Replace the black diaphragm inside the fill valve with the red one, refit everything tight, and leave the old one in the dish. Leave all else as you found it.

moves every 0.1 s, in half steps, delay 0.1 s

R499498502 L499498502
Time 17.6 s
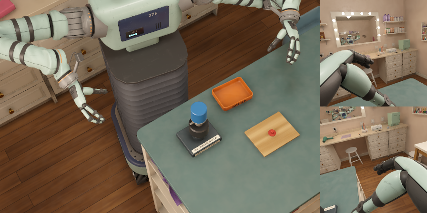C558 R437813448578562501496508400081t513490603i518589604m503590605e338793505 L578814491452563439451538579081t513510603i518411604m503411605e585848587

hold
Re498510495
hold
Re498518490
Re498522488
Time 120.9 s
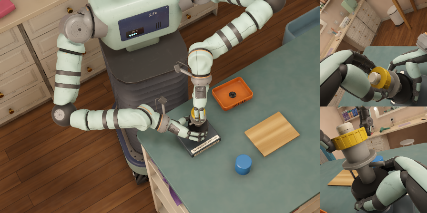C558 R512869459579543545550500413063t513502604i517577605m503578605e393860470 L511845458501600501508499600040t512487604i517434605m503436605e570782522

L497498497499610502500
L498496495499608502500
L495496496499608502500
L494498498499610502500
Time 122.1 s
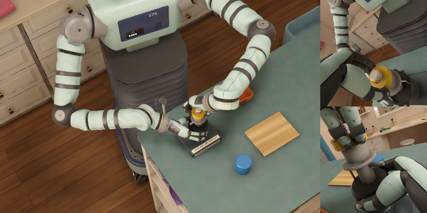C558 R512869459579542545550500413063t513502604i517577605m503578605e393860470 L511845458500600500590500456043t514489605i518431605m503435606e564807508

L499498502501434498500t499505500i500495500m500493500
L500498500500410500500t499504500i500497500
L502498501499396502500t499502500i500499500m501496500
L500496500497392501500
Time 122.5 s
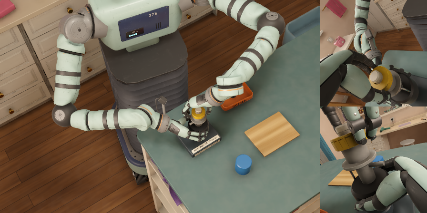C558 R512869459579542545550500413063t513502604i517577605m503578605e393860470 L511846458501600501599499511052t514493605i518428605m503429606e572806516

L499496502498392499500
L497498501499394502500
L497498501499394502500
L497498501499392502500
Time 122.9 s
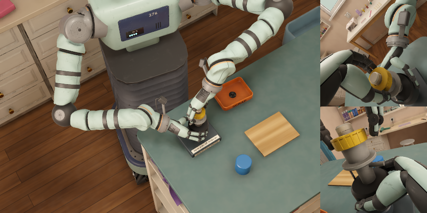C558 R512869459579542545550500413063t513502604i517577605m503578605e393860470 L511846458501600501560499580052t513493605i518428605m504429606e578795526

L498496499498392499500
L499496497498392499500
L499496497498392499500
L500496500500392500500
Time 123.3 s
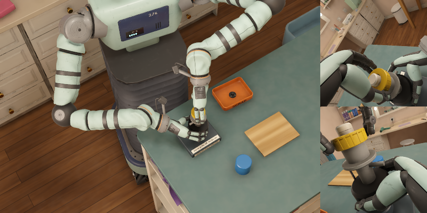C558 R512869459579542545550500413063t513502604i517577605m503578605e393860470 L511846458499600500483500599052t513493605i518428605m504429606e570783521

L500496500501392498500
L500498500502392496500
L500498500501402498500t499495500i500505500m500505500
Rt503552484i500465494m501480497 L497496501501420498500
